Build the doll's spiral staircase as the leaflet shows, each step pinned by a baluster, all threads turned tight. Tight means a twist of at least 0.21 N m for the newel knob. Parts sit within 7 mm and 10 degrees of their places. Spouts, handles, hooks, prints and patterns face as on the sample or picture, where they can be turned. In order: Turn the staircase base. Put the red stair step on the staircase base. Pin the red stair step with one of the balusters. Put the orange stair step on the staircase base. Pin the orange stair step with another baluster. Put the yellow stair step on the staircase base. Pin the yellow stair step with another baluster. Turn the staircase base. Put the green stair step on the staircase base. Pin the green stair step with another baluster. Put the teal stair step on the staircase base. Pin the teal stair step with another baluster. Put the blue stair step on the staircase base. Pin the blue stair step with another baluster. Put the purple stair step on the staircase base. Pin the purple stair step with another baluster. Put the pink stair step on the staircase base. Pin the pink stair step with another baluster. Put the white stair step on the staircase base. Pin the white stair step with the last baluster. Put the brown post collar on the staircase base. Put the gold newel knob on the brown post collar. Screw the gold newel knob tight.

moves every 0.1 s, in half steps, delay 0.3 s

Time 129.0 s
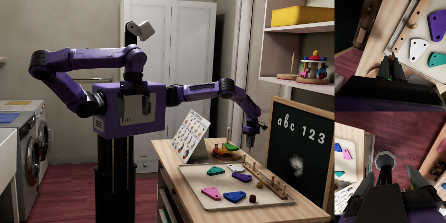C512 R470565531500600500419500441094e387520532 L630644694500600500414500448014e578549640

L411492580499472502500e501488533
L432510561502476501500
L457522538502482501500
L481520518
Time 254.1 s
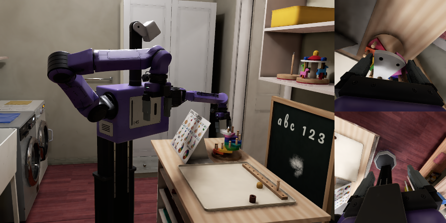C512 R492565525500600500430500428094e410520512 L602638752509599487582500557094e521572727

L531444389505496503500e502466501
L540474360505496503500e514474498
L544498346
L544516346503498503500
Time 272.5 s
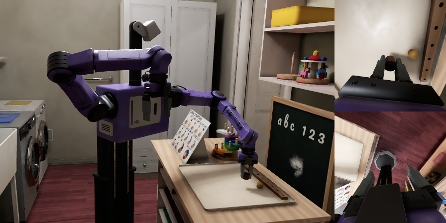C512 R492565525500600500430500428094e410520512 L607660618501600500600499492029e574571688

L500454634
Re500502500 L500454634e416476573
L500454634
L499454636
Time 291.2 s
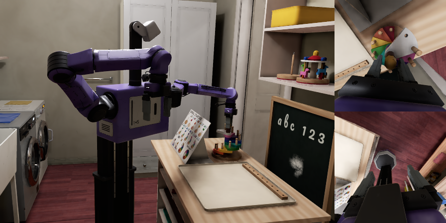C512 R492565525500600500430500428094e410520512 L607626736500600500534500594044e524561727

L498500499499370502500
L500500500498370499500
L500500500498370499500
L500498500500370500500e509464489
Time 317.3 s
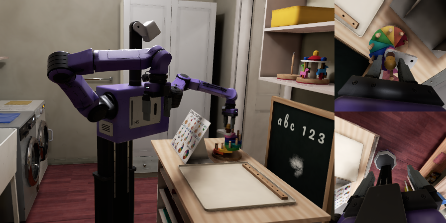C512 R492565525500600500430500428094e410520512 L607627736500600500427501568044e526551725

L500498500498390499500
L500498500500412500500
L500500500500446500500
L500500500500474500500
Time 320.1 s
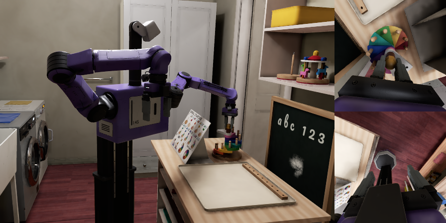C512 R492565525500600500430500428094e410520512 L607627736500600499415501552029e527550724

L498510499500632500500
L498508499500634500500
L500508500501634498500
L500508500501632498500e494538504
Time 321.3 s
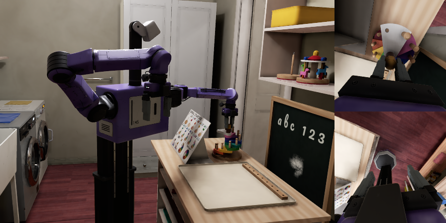C512 R492565525500600500430500428094e410519512 L607627736500600499597500525029e524569727

L500508500501634498500e498538495
L500508500501634498500e498536495
L500508500501632498500e499538493
L500508500501632498500e502538492
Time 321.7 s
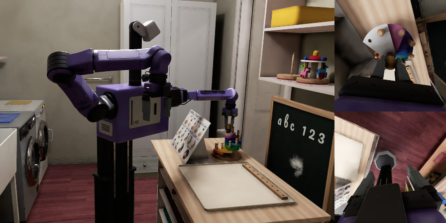C512 R492565525500600500430500428094e410520512 L607627736500600499587500450029e524575726

L500508500500628500500e502538490
L500508500500598500500e501524494
L500508500500564500500e500518496
L500508500500538500500
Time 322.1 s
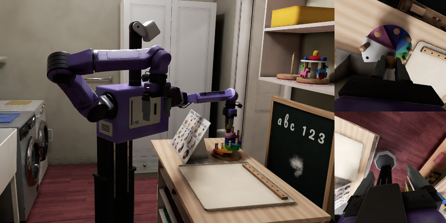C512 R492565525500600500430500428094e410520512 L607627736500600500527500404029e524580725

L500508500500530500500
L500508500500528500500
L500508500500526500500
L500508500500518500500
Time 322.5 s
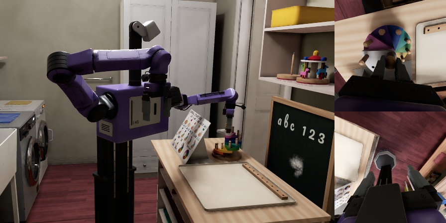C512 R492565525500600500430500428094e410520512 L607627736500600500481500402029e525583724

hold
hold
L500508500500504500500
hold
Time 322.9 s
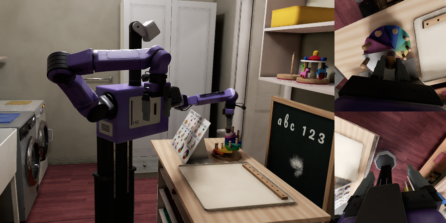C512 R492565525500600500430500428094e410520512 L607627736500600500468500405029e525584724

hold
L502502501500500500500
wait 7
L502500501500500500531
hold
hold
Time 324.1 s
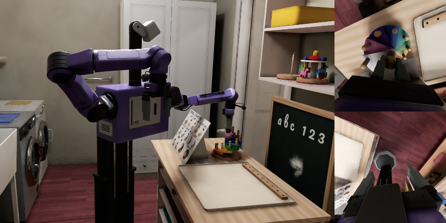C512 R492565525500600500430500428094e410520512 L607627736500600500467500406029e525584724

hold
L498500499
L498492499500502500500
L498482499
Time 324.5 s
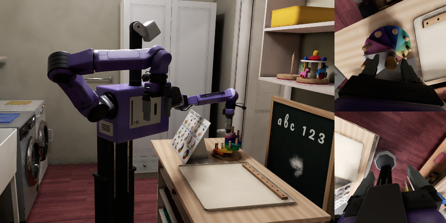C512 R493565525500600500430500428094e410520512 L607627736500600500467500406060e525584724

L498458499
L498434499500502500534
L489414491
L473408477
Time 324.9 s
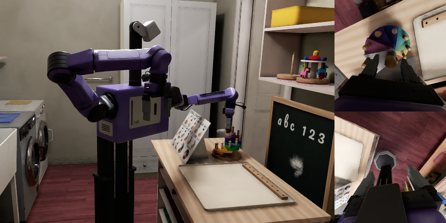C512 R492565525500600500430500428094e410520512 L607625736500600500466500406060e525583724

L457418465500500500500
L445436457
L447456458
L458472467
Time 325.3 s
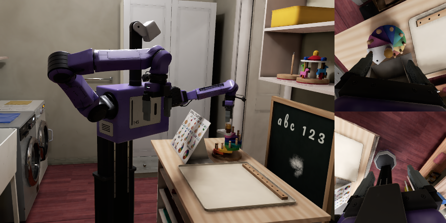C512 R492565525500600500430500428094e410520512 L605611734501600500466500406094e524577726

L472484479
hold
hold
hold
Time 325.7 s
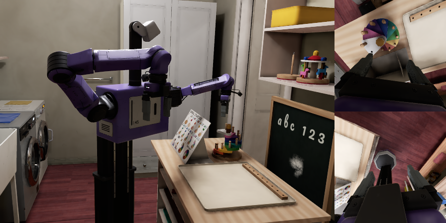C512 R492565525500600500430500428094e410520512 L596603727501600500466500406094e516572728

hold
hold
hold
hold
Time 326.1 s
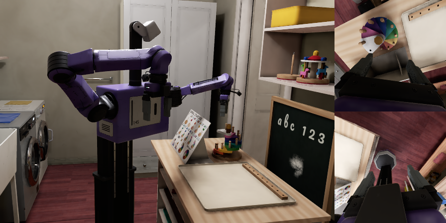C512 R492565525500600500430500428094e410520512 L595603726500600500466500406094e514571728

hold
hold
hold
hold
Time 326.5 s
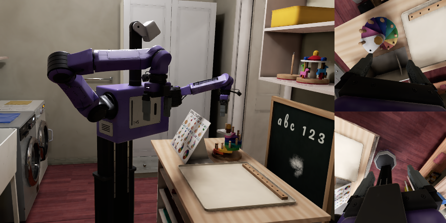C512 R492565525500600500430500428094e410520512 L595603726500600499466500406094e514571728

hold
hold
hold
hold
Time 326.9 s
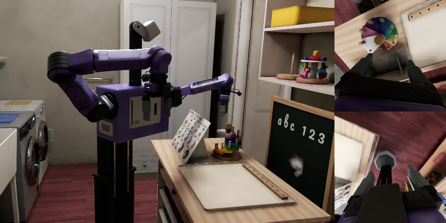C512 R492565525500600500430500428094e410520512 L595603726500600499466500406094e514571728

done
